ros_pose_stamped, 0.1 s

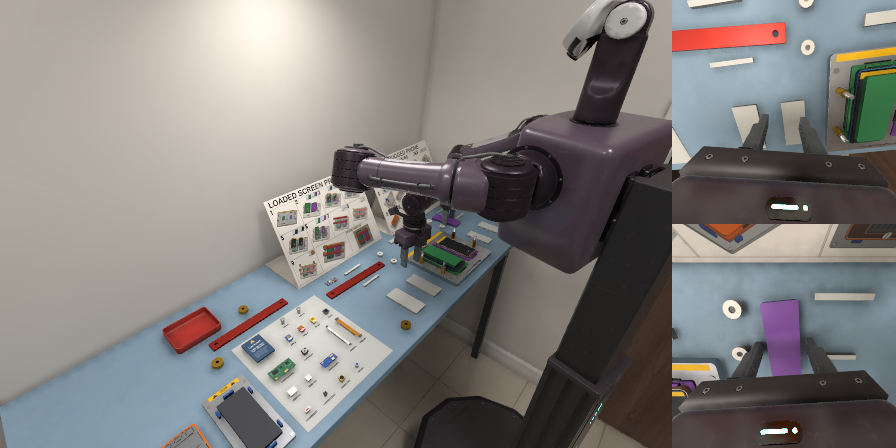R 584 -313 14, 0 0 -100, 30 -95 0, 61. L 390 99 90, -1 0 -100, 0 -100 0, 44. Base. Camera -250 796 774, 72 -47 -51, -55 -83 -1
right_pose: {position: {x: 0.5840, y: -0.3129, z: 0.0140}, orientation: {x: -0.989, y: -0.150, z: 0.000, w: 0.001}}
right_gripper: {position: 0.0614}
left_pose: {position: {x: 0.3897, y: 0.0990, z: 0.0901}, orientation: {x: 1.000, y: 0.001, z: -0.003, w: 0.002}}
left_gripper: {position: 0.0436}
base: {forward: 0.0000, left: 0.0000, turn_left: 0.000}

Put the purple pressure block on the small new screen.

right_pose: {position: {x: 0.5849, y: -0.3130, z: 0.0138}, orientation: {x: -0.989, y: -0.150, z: -0.001, w: 0.001}}
right_gripper: {position: 0.0404}
left_pose: {position: {x: 0.3899, y: 0.0991, z: 0.0900}, orientation: {x: 1.000, y: 0.001, z: -0.003, w: 0.003}}
base: {forward: 0.0000, left: 0.0001, turn_left: 0.000}
